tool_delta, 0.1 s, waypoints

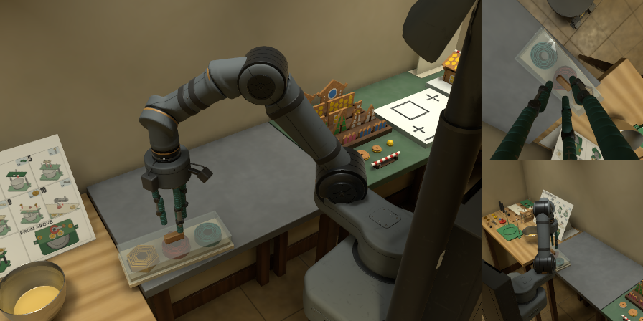R -178 828 851, 0 100 -1, 45 0 -89, 42. Base. Camera 944, -1 61 80, 100 2 0

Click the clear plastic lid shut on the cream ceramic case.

R518516449501501500500 B500500500
